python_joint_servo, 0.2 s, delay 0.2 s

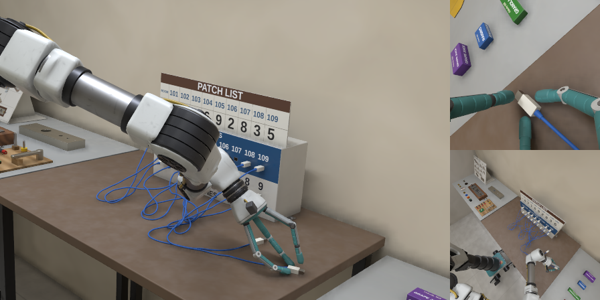R joints 55 65 -94 103 24 -84 -53, 540 -555 20, 27 -65 -71, -28 65 -71, 31, tips 0 -22 199, 19 10 199, -19 11 200. Torso joints 453. Base. Camera -512 -1253 646, 72 64 -28, 68 -73 7
arm.servo_j([0.966, 1.133, -1.638, 1.803, 0.414, -1.462, -0.932])
arm.gripper.move(0.031)
arm.move_thumb(0.000, -0.022, 0.199)
arm.move_index(0.019, 0.010, 0.199)
arm.move_middle(-0.019, 0.011, 0.200)
torso.move(0.453)
base.move(0.000, 0.000, 0.000)

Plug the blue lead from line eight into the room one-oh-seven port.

arm.servo_j([0.973, 1.123, -1.651, 1.790, 0.420, -1.460, -0.922])
arm.gripper.move(0.018)
arm.move_thumb(0.000, -0.014, 0.199)
arm.move_index(0.012, 0.006, 0.199)
arm.move_middle(-0.012, 0.007, 0.200)
